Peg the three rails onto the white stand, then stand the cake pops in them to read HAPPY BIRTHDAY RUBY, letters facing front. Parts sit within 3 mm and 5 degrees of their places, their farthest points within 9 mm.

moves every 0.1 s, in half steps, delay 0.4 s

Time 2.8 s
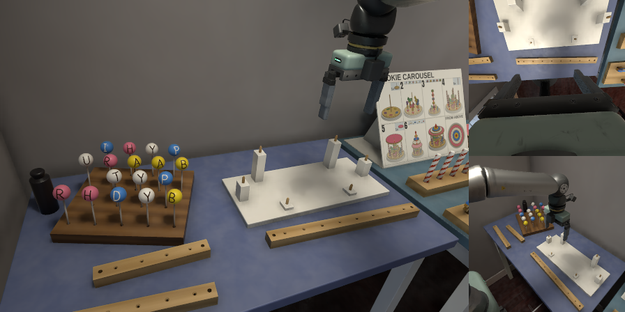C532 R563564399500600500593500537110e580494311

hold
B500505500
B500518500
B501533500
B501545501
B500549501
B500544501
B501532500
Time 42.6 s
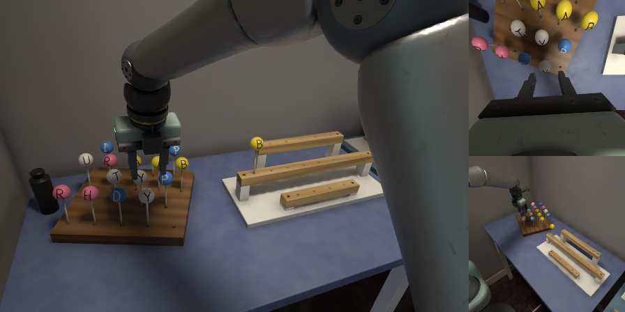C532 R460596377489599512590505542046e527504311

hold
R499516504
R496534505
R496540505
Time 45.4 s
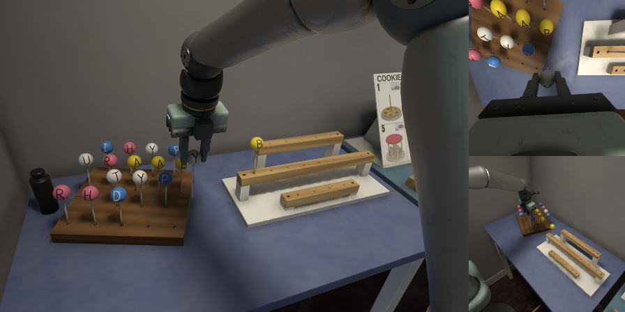C532 R486590388490599512591504542032e537500311

R599486532499502497500
R598488534501502498500
R598490534501502498500
R599492532501502498500
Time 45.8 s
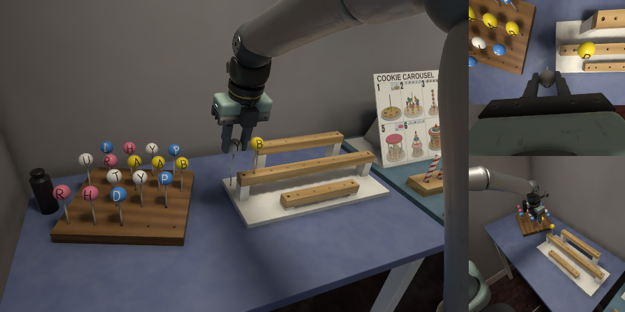C532 R507587395491599512591504540032e545498310

R599496532499502497500
R597498533499502497500
R598502534501502498500
R599502532501502498500
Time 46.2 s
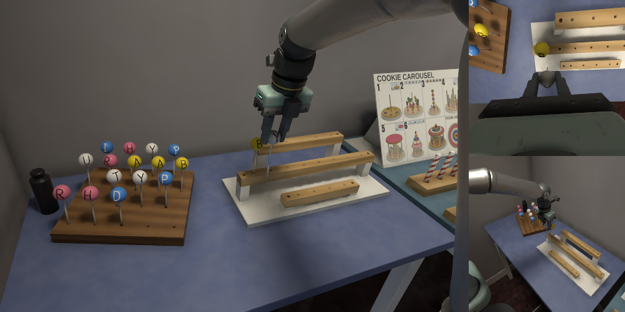C532 R529584403492599512592503539032e552498311

R599506532501502498500
R598510534501502498500
R598516534
R593524532501502498500
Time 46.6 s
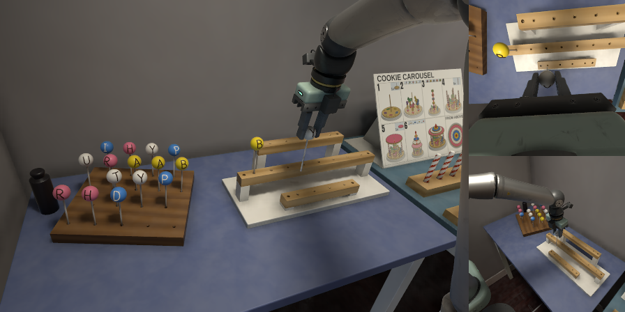C532 R551584410493599512593502538032e557499315

R578538526
R559548519
R534550511
R514542503
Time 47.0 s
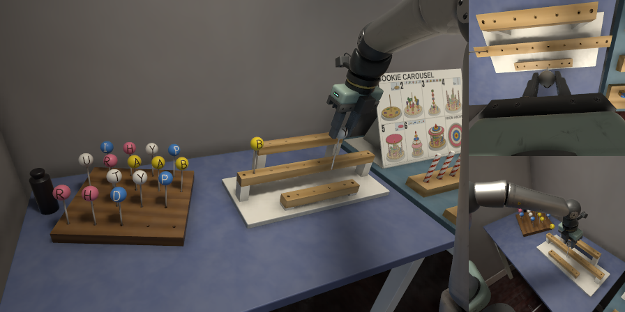C532 R573587417494599512593501537032e563503323

R503524499
R500510500500502500500
hold
R498500499
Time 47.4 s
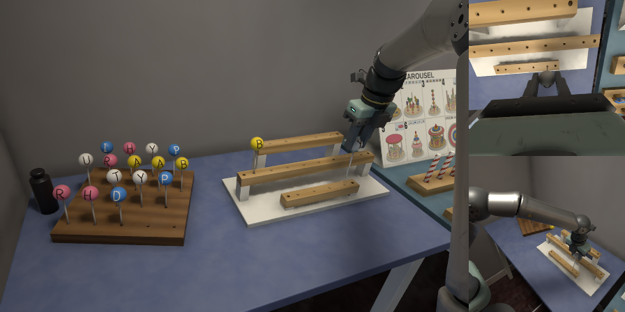C532 R584597421495599512593500536032e568508330

hold
hold
R498508499
R499514497501498498500
R499518497
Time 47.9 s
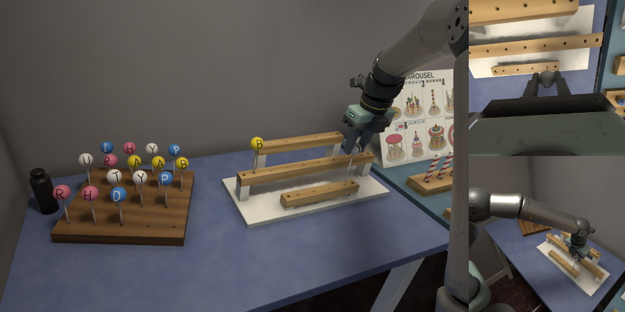C532 R584599421495599512594500535032e568509331

R500520500502500501500
R500524500
R500524500
R500516500
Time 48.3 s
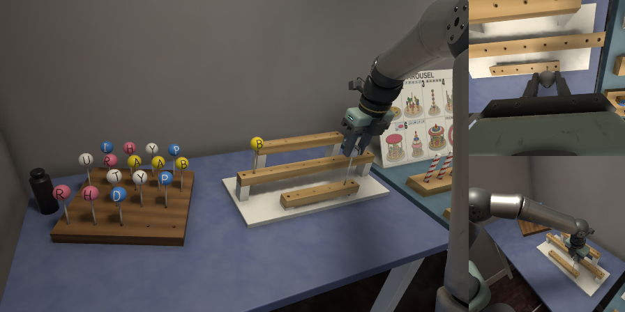C532 R584601420496599513593499536032e568509331

hold
hold
R501502498498500499506
hold
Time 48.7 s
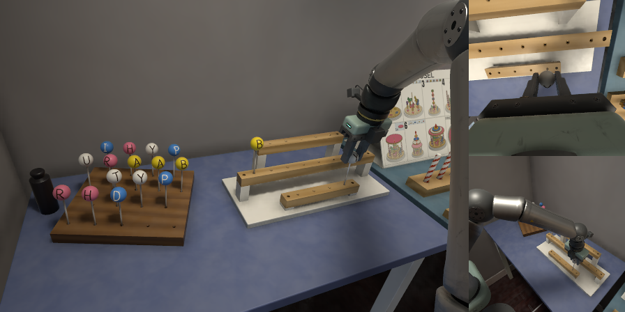C532 R584606420495599513593500536032e569510332

hold
hold
R500488500
R501464498
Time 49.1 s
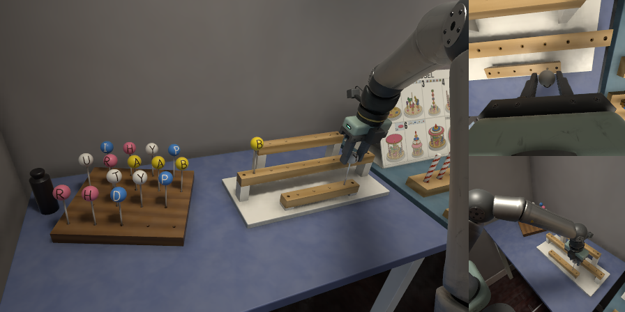C532 R584606420495599513593500536038e569510332

R498444495
R490436492
R469440486500502500500
R441446479500504500500
R420456473500504500500
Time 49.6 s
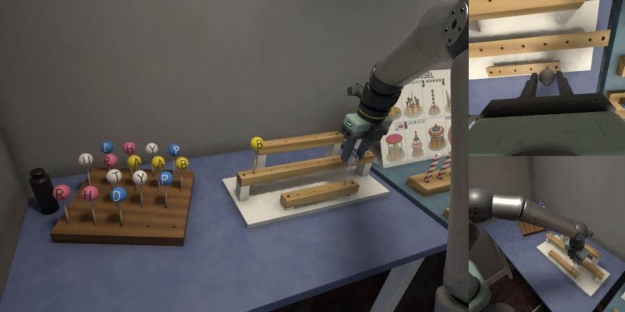C532 R584603420496599512593500536038e568509331

R409470469499504502500
R403478469499504502500
R398482469500506500500
R399486467500506500500
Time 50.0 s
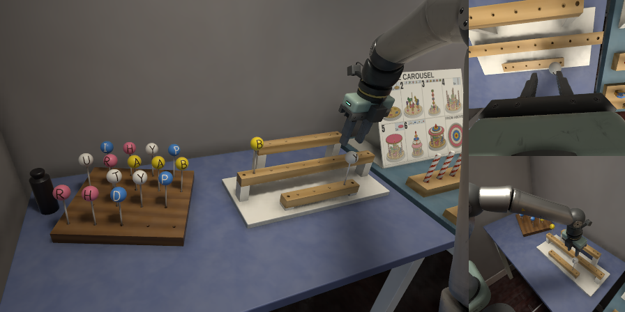C532 R577589417496599513594500534038e565504324

R399490467499506502500
R401492468499506502500
R399494467499506502500
R399494467499506502500
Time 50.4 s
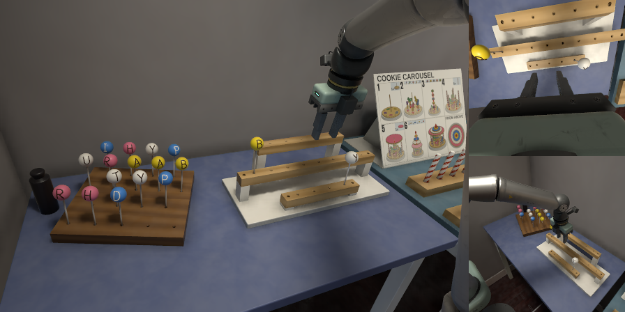C532 R556584410496599513595500531038e558499316

R399498467499506502500
R399500467499506502507
R399500467499506502500
R398502469499506502500
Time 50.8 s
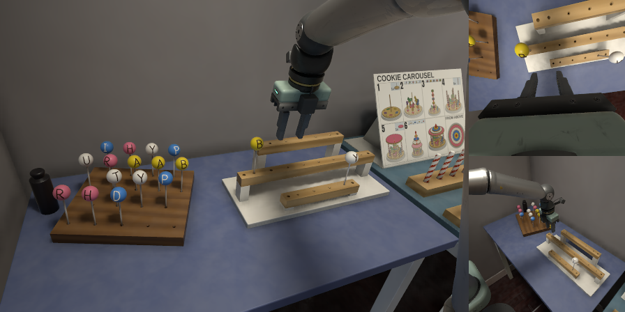C532 R533582403495599513596501526038e552497310

R400504470499508502500
R400506470499508502500
R399506467500506500500
R398508469500506500500
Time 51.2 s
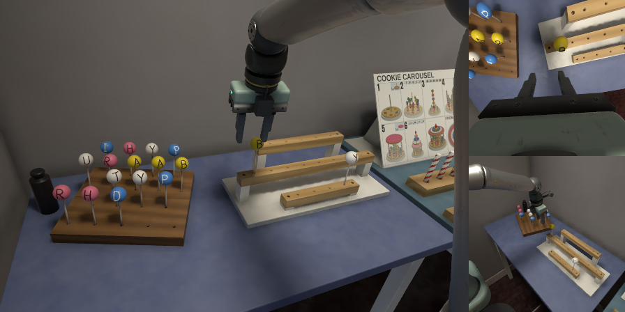C532 R511581395495599513598502522045e547497307

R398508469499506502500
R400512470499504502500
R400514470501504503500
R400518470501506503500
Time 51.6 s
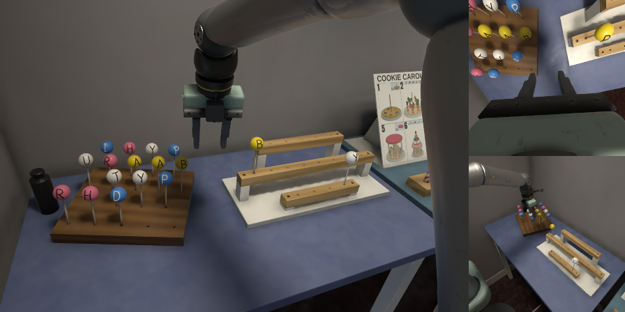C532 R489583388495599513599502516045e539499308

R401524472
R410536478500504500500
R429548485
R454552493499502502500
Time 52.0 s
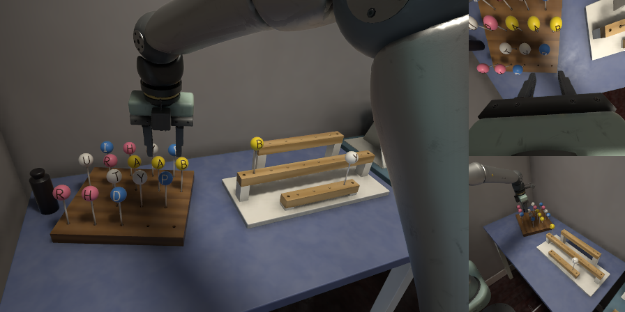C532 R466585382495599513599503512045e529503310

R478548500
R495536502
hold
hold
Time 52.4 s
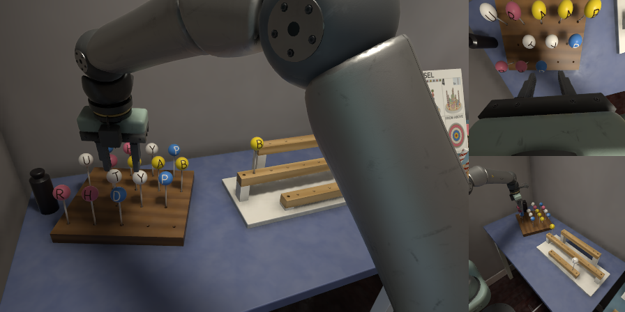C532 R447593377496599513600503509045e516511313

hold
R499500502
R499510502
R499526504
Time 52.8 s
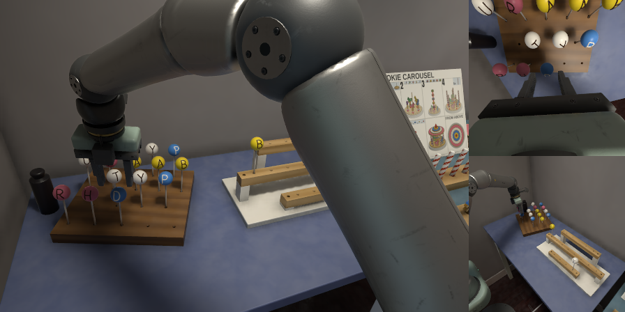C532 R444601377495599513600504508045e513514314

R498536506
R498540506
R499536504500500500497
R500530504500500500496
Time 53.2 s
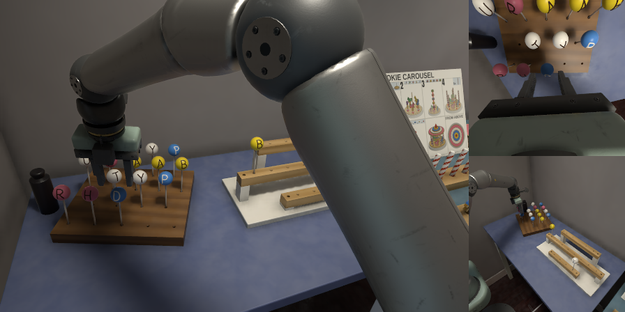C532 R444601377495599513600504508045e513514315

R500520504
R499508502500500500497
hold
R501500498500500500497
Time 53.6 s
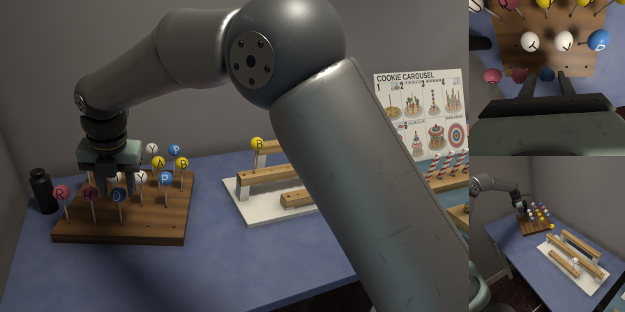C532 R444609378495599513600504508042e511517317

R500500500
R500498500500500500497
hold
hold
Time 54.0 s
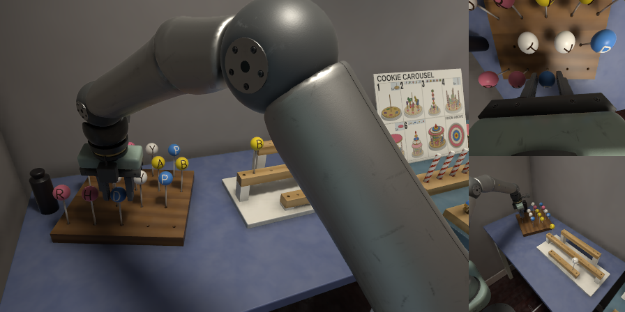C532 R444612378495599513600504508038e510518317

R500482500500500500497
R502462501
R509448504500500500496
R521444508500498500509
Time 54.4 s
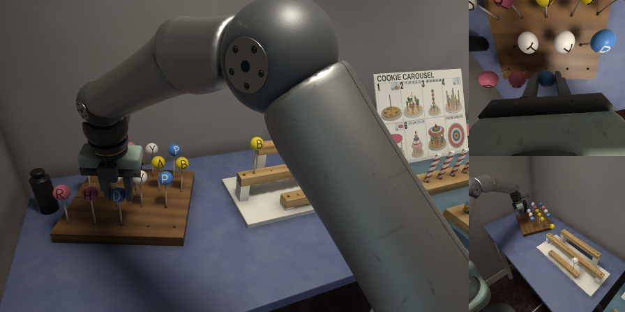C532 R444612378495599513600504508033e510518317

R545442516
R573446522501496498500
R589454526
R594460528500496500500
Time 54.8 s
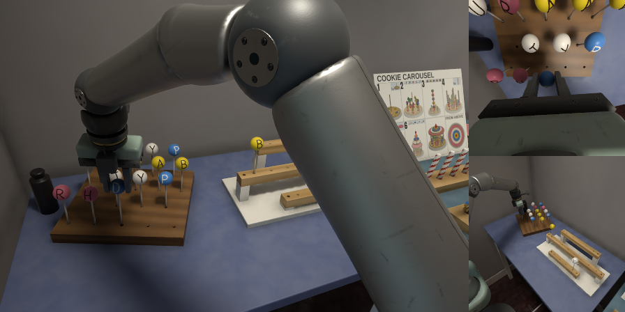C532 R444605379495599513600504508032e512515316

R598466529498494499500
R599472532499494497500
R597476531501494498500
R597476531501494498500
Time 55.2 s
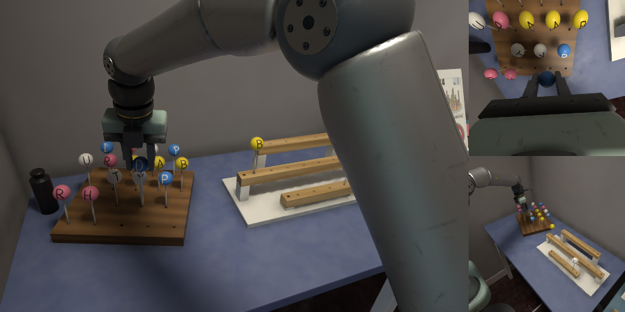C532 R459593383495599514599504511033e523508314

R599476532500494500500
R598478534498494499500
R600480537499494497500
R598482540501494498500
